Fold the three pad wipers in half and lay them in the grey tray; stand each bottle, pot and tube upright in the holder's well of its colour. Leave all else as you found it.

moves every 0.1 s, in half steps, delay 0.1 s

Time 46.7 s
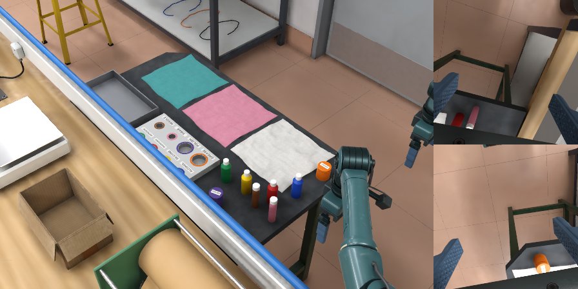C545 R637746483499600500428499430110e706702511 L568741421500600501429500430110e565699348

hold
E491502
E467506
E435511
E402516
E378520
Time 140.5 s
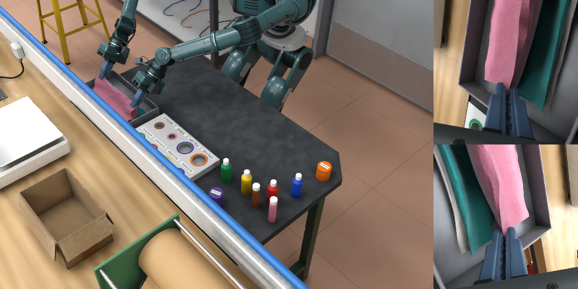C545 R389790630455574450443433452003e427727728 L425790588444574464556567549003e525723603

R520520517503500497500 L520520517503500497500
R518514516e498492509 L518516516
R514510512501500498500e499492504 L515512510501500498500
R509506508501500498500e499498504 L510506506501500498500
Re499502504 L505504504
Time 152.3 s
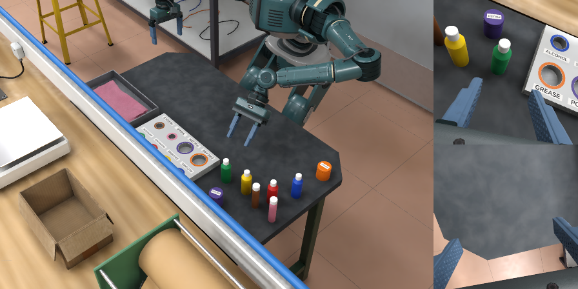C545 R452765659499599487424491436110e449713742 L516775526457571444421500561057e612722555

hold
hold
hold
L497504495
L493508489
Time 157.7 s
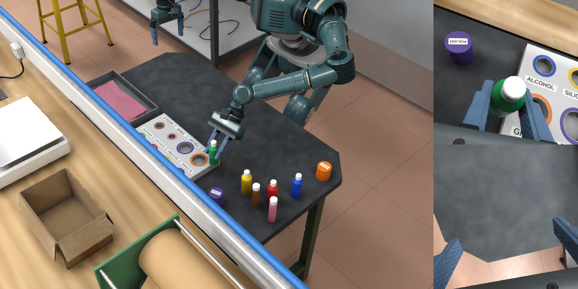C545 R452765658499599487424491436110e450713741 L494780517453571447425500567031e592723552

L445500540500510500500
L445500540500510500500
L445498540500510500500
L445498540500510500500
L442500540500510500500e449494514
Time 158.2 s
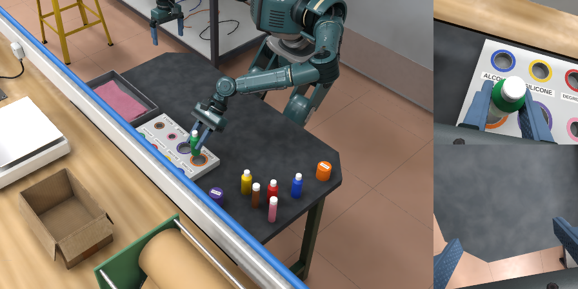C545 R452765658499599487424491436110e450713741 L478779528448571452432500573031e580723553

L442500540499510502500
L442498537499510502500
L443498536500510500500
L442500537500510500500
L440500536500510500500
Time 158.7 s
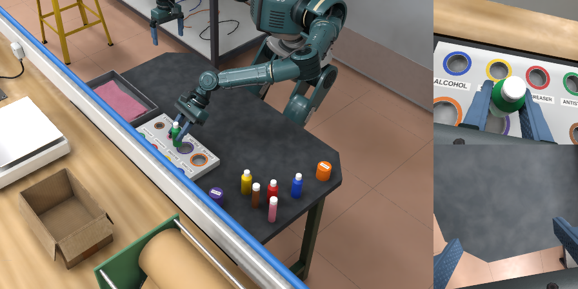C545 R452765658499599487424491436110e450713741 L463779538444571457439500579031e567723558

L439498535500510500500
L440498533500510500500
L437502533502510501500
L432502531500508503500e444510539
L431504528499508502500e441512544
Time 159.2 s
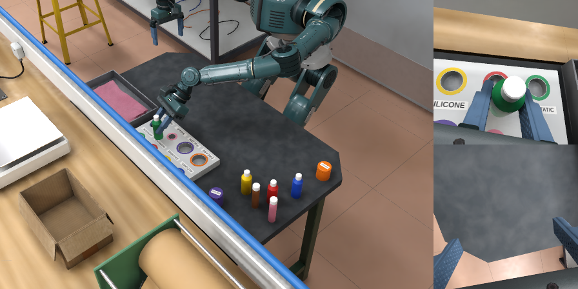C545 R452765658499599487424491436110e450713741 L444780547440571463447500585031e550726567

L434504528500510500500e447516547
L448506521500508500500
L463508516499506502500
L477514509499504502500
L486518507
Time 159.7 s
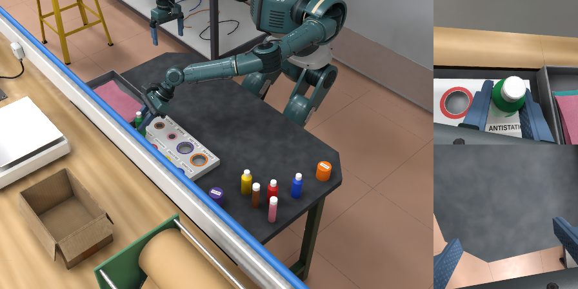C545 R452765658499599487424491436110e450713741 L432782552438571466452500588031e540730576

L495512503
hold
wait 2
L500500500
L497500500
L493502499
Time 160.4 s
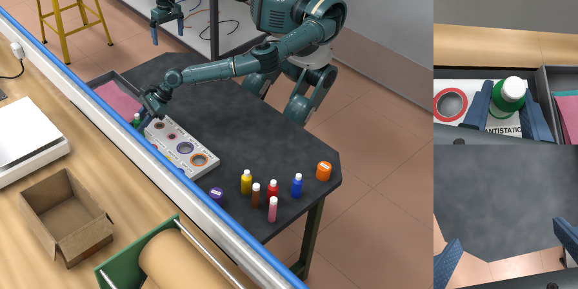C545 R452765658499599487424491436110e450713741 L430784553438570466452500588031e538732578

L492504501
L493506499
L496506499
L498508499
L499508502
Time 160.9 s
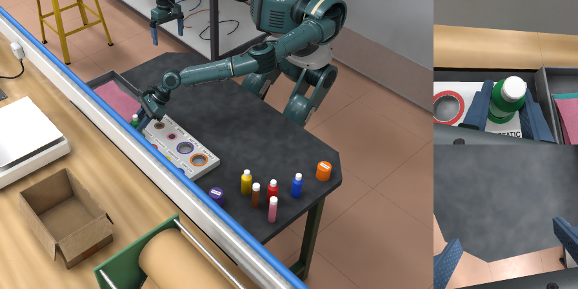C545 R452765658499599487424491436110e450713741 L429785553438571466452500588031e536734580

L500510500
L500508500
hold
hold
hold
L502506501
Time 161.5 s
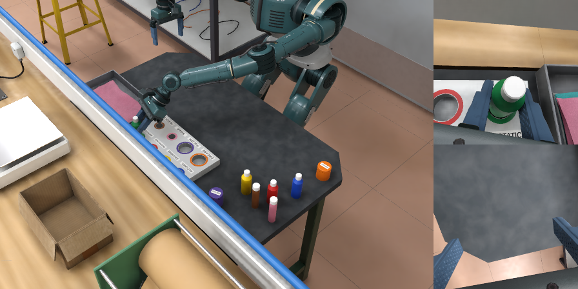C545 R452765658499599487424491436110e450713741 L429787553438571466452500588031e536735581

L502514501
L500516500
L500512500
L499510502
L500508500
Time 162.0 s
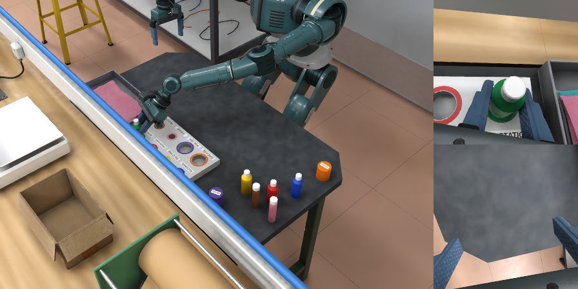C545 R452765658499599487424491436110e450713741 L429790553438571466452500588031e536736581

hold
hold
L500504500501500498521
hold
L500504500500500500500
hold
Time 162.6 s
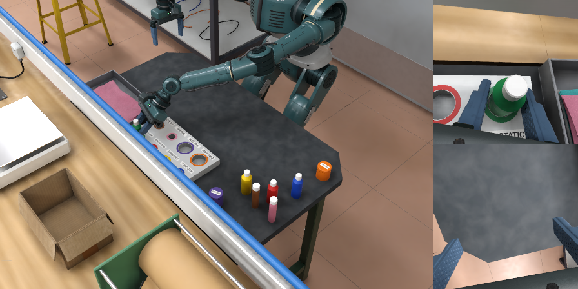C545 R452765658499599487424491436110e450713741 L429791553438571467453500588046e535737582

hold
hold
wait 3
L507488504
L516476509
L527464515
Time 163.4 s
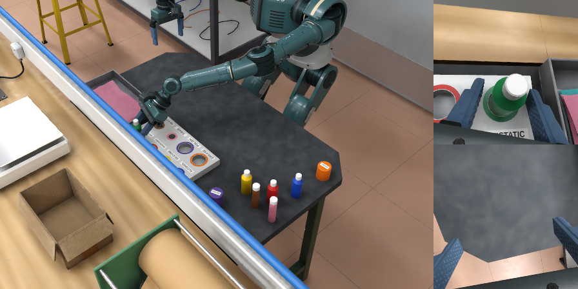C545 R452765658499599487424491436110e450713741 L430790553438571466452500588052e537735579

L535462517
L547468516500496500500
L556482514501492498500
L567490505501488498500
L576494494501486498500
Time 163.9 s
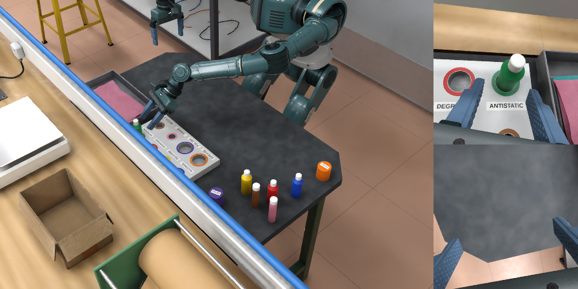C545 R452765658499599487424491436110e450713741 L440782557438570465450500587052e546727570

L584496485500486500500e559474461
L586496476500486500500
L588498470500486497500
L585500465500484497500
L579500462501484498500
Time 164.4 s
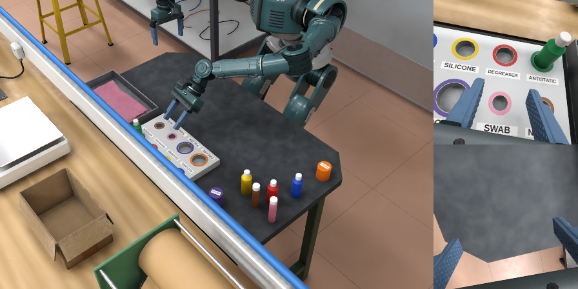C545 R452765658499599487424491436110e450713741 L464780552444571456438500579052e566721558

L572500459500486500500
L569500456500484500500e557494483
L566502456500484500500e550492487
L564500455501484498500
L563500454501482498500
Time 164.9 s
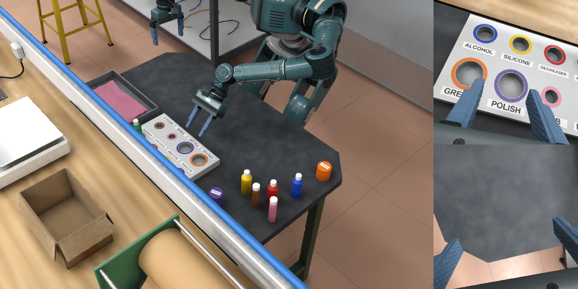C545 R452765658499599487424491436110e450713741 L482780542450570449428500570052e579720554

L564502452498482499500
L564502449498484499500
L564502449500484500500
L562502448500484500500e549500497
L562504445500484500500e547496500
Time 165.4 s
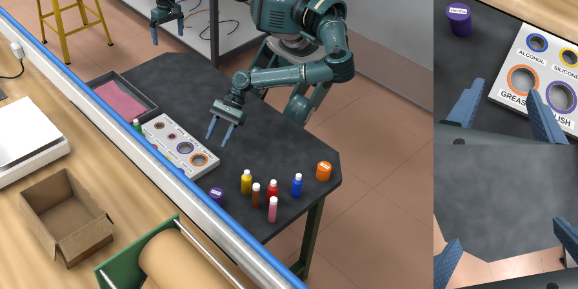C545 R452765658499599487424491436110e450713741 L500781529459571442418500558052e593722552

L562502442500482500500
L563504441500482500500
L559502443500484500500
L555504444498486499500
L546502449498486499500
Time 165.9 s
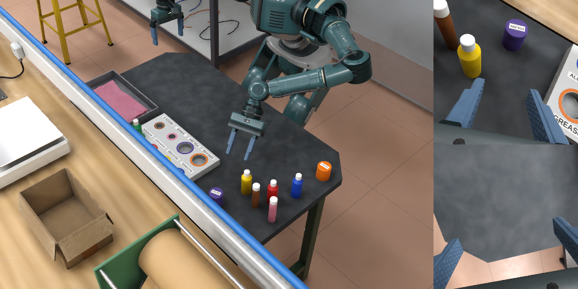C545 R452765658499599487424491436110e450713741 L517782514468571437410500544052e606723552

L534502460500490500500
L523502473500494500500
L513502488500496500500e504492501
Le497490500
hold
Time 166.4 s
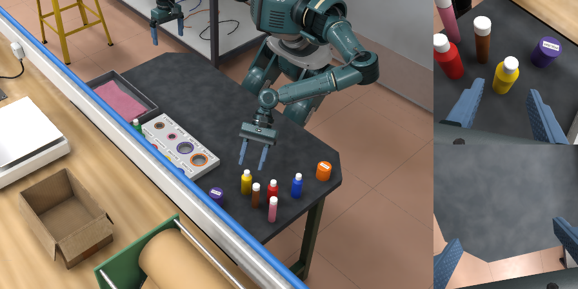C545 R452765658499599487424491436110e450713741 L525782505474571434407500537052e610723553

L500502500
hold
L498502496
L496508492
L496512489
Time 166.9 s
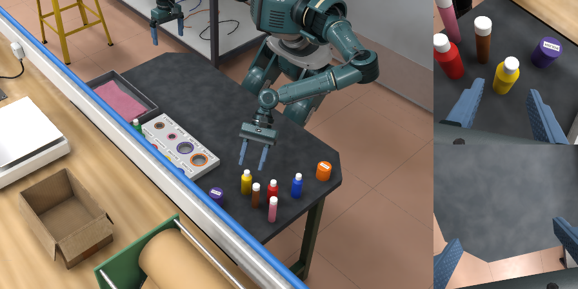C545 R452765658499599487424491436110e450713741 L525782505474571434407500537052e610723553

L493516486
L491520482
L491522479
L493522478
L494522479
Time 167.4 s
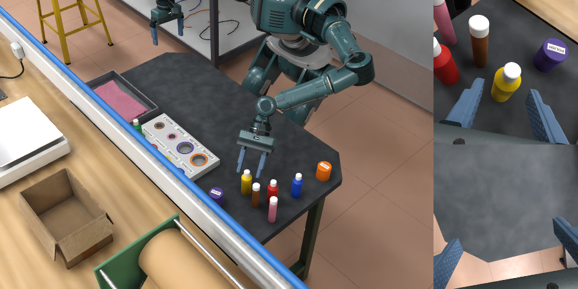C545 R452765658499599487424491436110e450713741 L523787501474571434407500537052e606724552

L491522482
L493518484
L495512488
L496508492
L498504496
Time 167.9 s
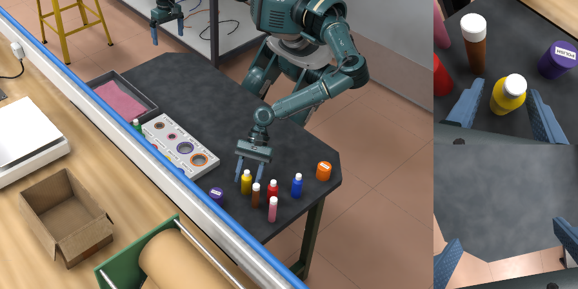C545 R452765658499599487424491436110e450713741 L522792496474571434407500537052e602727552

hold
hold
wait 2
L500500500500500500497
hold
hold
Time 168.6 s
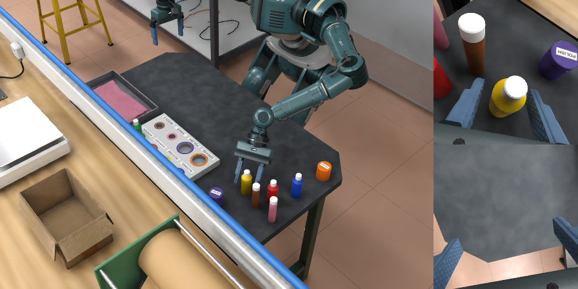C545 R452765658499599487424491436110e450713741 L521793495474571434407500537049e602727552

L500500500500500500497
hold
L500500500500500500497
hold
L500500500500500500497
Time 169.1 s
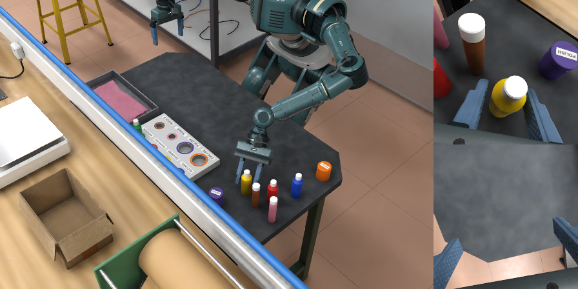C545 R452765658499599487424491436110e450713741 L521793495474571434407500537043e602727552

hold
L500500500500500500497
hold
L500500500500500500497
hold
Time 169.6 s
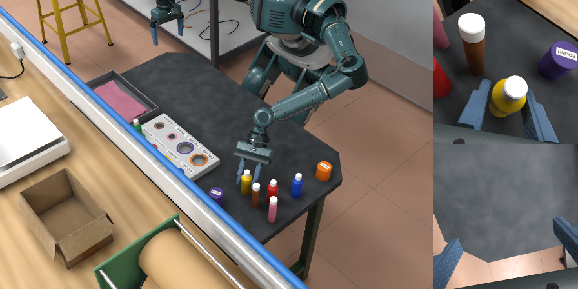C545 R452765658499599487424491436110e450713741 L521793495474571434407500537034e602727552

L500500500500500500497
hold
L500500500500500500497
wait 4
L500488500
L500476503
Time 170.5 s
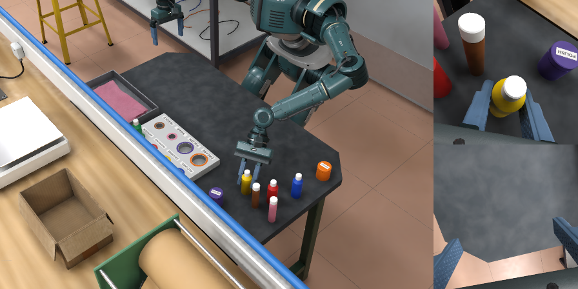C545 R452765658499599487424491436110e450713741 L521793495474571434407500537031e602727552

L497466503500502500500
L494462508500504500500
L476464519500508500500
L459468533500512500500
L444478541500514500500e472484499
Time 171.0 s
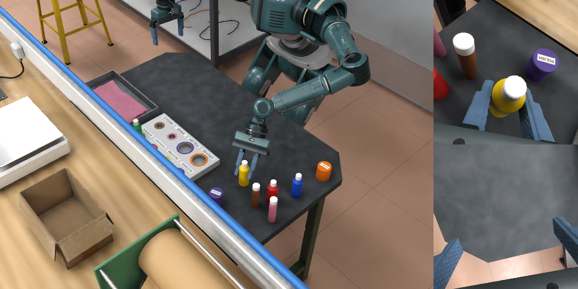C545 R452765658499599487424491436110e450713741 L518784498471571435409500541031e603724552

L440484543500514500500
L439490540500514500500
L442494537500514500500
L442498535500516500500
L439498535500516500500
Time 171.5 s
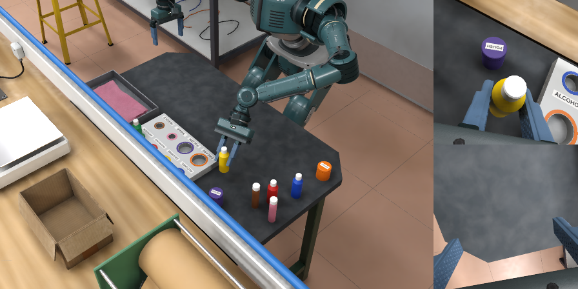C545 R452765658499599487424491436110e450713741 L502780509463571440415500553031e595722552

L436496532502516501500e452496504
L434496531502516501500e452490507
L437498528500516500500
L437498528500516500500
L435500524500514500500
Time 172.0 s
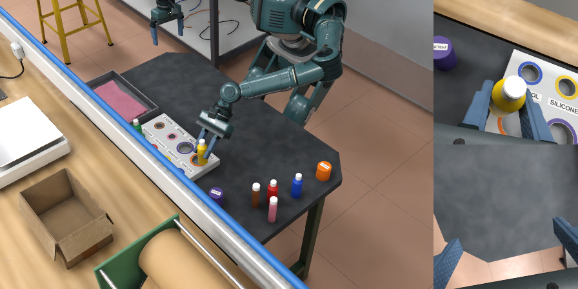C545 R452765658499599487424491436110e450713741 L485780517454571446424500565031e582721553

L432500521499514502500
L429502518499514502500
L427502514500514500500
L429504513500514500500
L433504511500514500500
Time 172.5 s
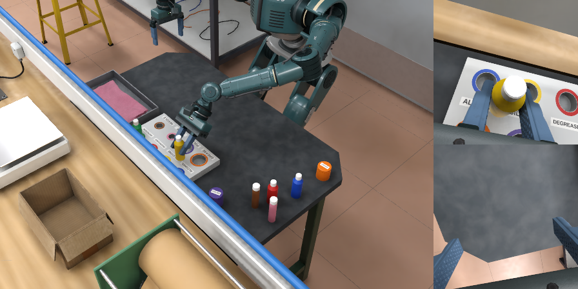C545 R452765658499599487424491436110e450713741 L465780522448571453433500574031e568724557

L446506511499512502500
L458508509499510502500
L472514508
L485516505
L493512502
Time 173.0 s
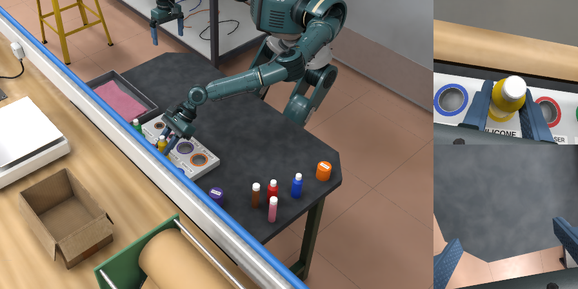C545 R452765658499599487424491436110e450713741 L454783524444571457440500580031e556728563

hold
hold
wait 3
L501498498
hold
hold
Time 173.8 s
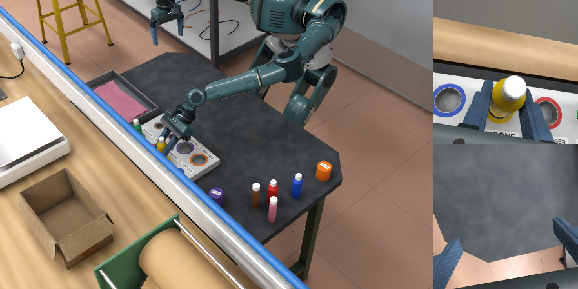C545 R452765658499599487424491436110e450713741 L453784524444571457440500580031e555729563

L500500500
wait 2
L500504500
L499506502
L499508502
L500510500
L500510500
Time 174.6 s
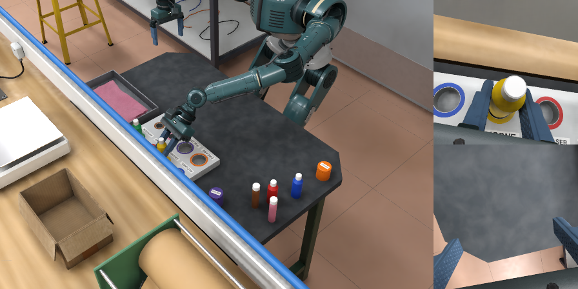C545 R452765658499599487424491436110e450713741 L453786524444571457440500580031e555730563

L500508500
hold
L500502500
hold
hold
L500506500
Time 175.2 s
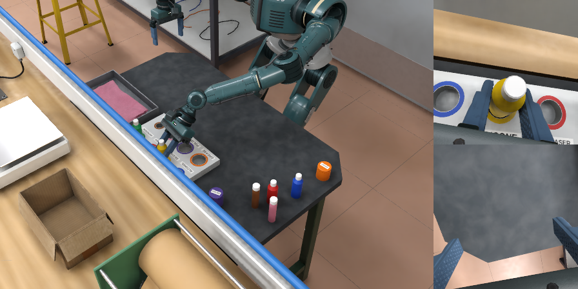C545 R452765658499599487424491436110e450713741 L453787524444571457440500580031e555731564

L500512500
L500516500
L500512500
L502510501
L502506501
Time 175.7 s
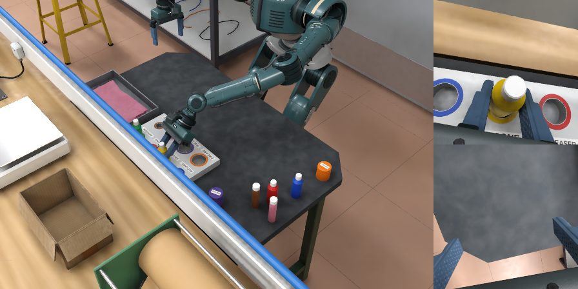C545 R452765658499599487424491436110e450713741 L453790524444571457440500580031e554732564

L500504500
hold
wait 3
L500502500500500500521
hold
hold
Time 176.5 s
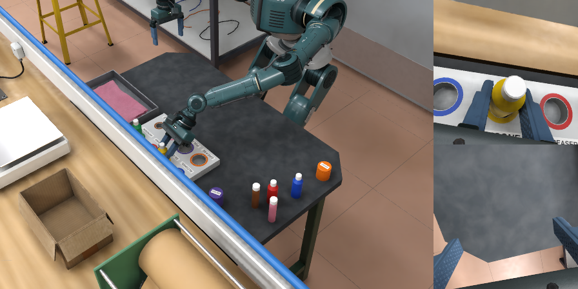C545 R452765658499599487424491436110e450713741 L453791524444570457440500580032e554733564

hold
hold
hold
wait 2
L506490505e507484495
L514478512
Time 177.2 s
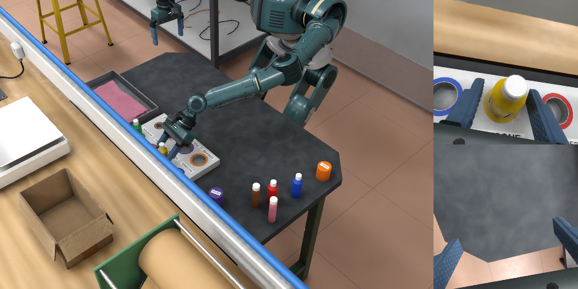C545 R452765658499599487424491436110e450713741 L453791525444571457440500580052e554733564

L524464515
L533462520501500498500
L540468524501496498500
L546480526500494500500
L557488520500490500500
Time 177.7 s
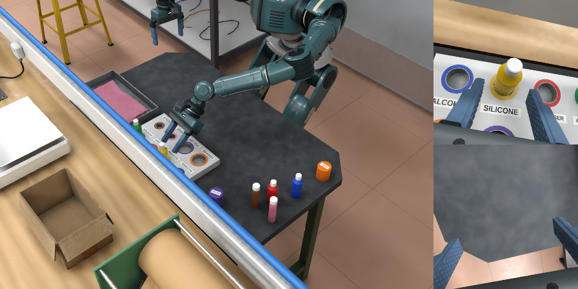C545 R452765658499599487424491436110e450713741 L463782531445571456438500578052e565724558

L568494513501486498500
L573494507500486500500
L578496501500486500500e561484484
L583496495501486498500
L587498490501486498500
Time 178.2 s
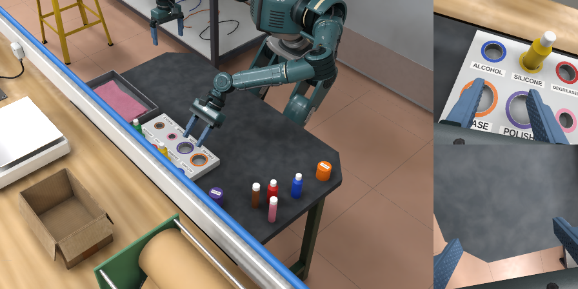C545 R452765658499599487424491436110e450713741 L480780533450570450429500571052e577721554

L588498486500486500500
L586498482500486500500
L585500480501486498500
L581500479501486498500e565502500
L576500478500486500500e560502504
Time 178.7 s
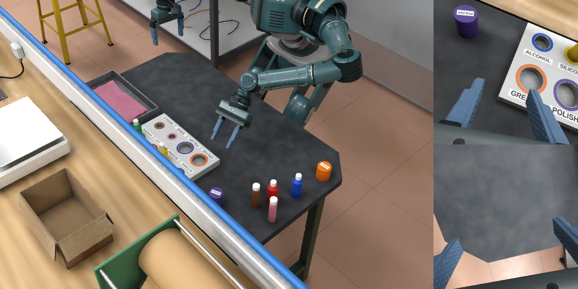C545 R452765658499599487424491436110e450713741 L504780529457571444420500561052e597721552

L572500477500484500500e556504505
L570502476500484500500e559506508
L572500474498484499500e555506510
L571500472498484499500
L570500470500484500500
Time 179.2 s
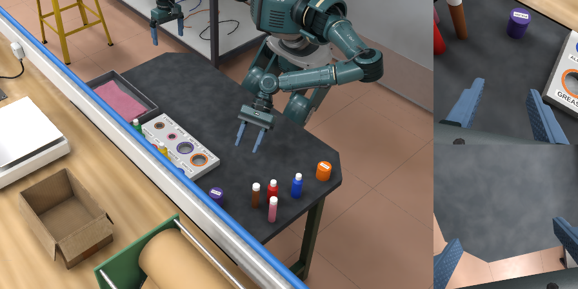C545 R452765658499599487424491436110e450713741 L524780522466570438413500549052e614722554

L571502469501484498500
L573502467500484500500
L572502464500484500500
L569504462500484500500
L570504457500484500500
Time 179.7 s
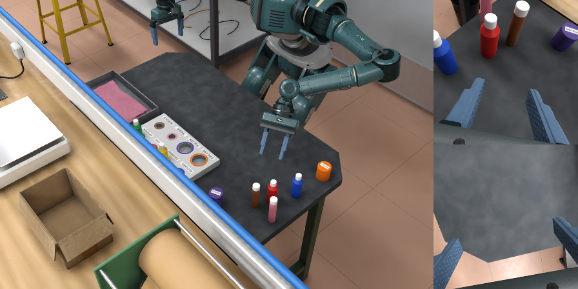C545 R452765658499599487424491436110e450713741 L544781514475571434406500535052e628726558

L569504456500484500500
L561504460500486500500
L551504465498488499500
L539502473498490499500
L528502479500494500500
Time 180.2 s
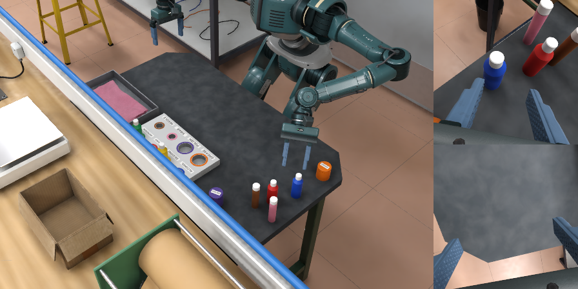C545 R452765658499599487424491436110e450713741 L561782503485571431402500522052e639729564

L515502489
hold
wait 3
L499500502
hold
L497500500
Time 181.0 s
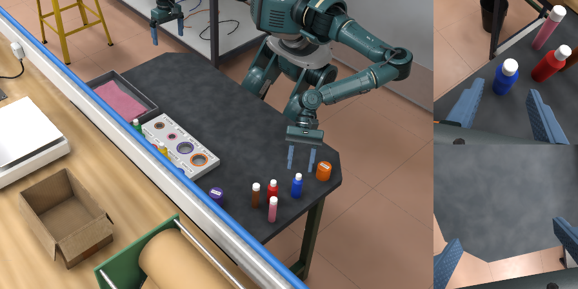C545 R452765658499599487424491436110e450713741 L563782501485571431402500521052e640729565

hold
hold
hold
L500504497
L500508494
L499512489
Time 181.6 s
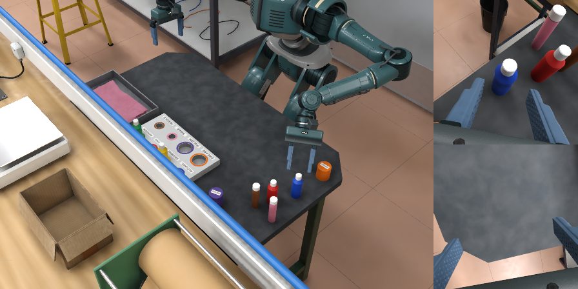C545 R452765658499599487424491436110e450713741 L563783501485571431402500521052e639729564

L497516485
L497520482500498500500
L497524479
L497524479
L496522480
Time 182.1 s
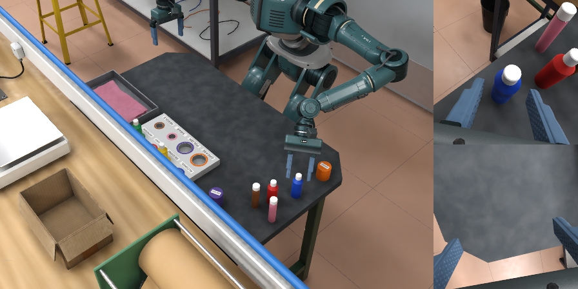C545 R452765658499599487424491436110e450713741 L562788496486571431402500520052e636729563

L497520482
L497518485
Re500502500 L498514487e487492494
L499510492
L500502494
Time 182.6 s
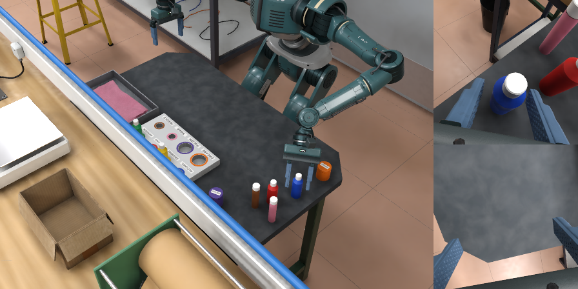C545 R452765658499599487424491436110e450713741 L561793492486571431402500520052e632729560

hold
L500500500
hold
L500500500500500500497
hold
L500500500500500500497
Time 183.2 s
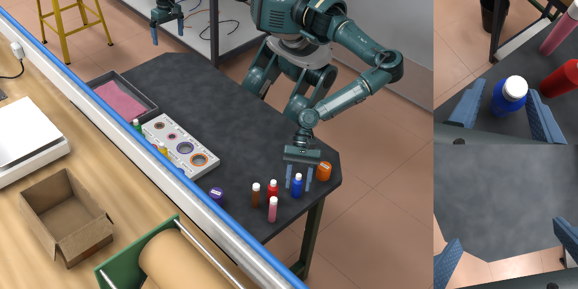C545 R452765658499599487424491436110e450713741 L561793492486571431402500520049e632728560

hold
L500500500500500500497
hold
L500500500500500500497
hold
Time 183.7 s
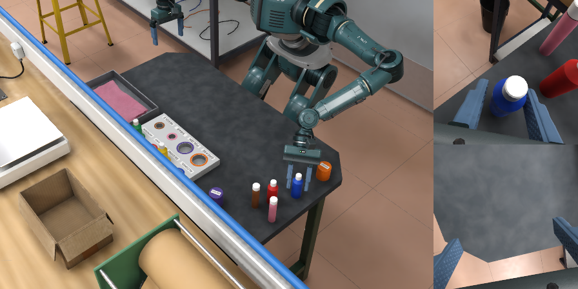C545 R452765658499599487424491436110e450713741 L561793492486571431402500520040e632728560

L500500500500500500497
hold
L500500500500500500497
hold
L500500500500500500497
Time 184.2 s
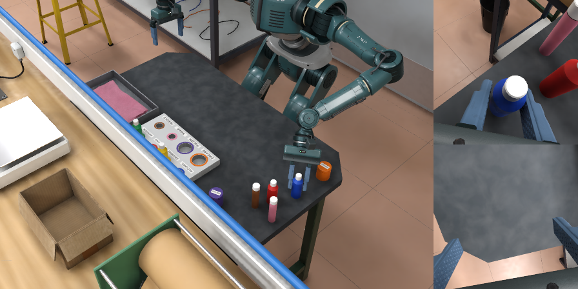C545 R452765658499599487424491436110e450713741 L561793492486571431402500520034e632728560

hold
L500500500500500500497
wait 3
L502490501
L500476503
L497466503
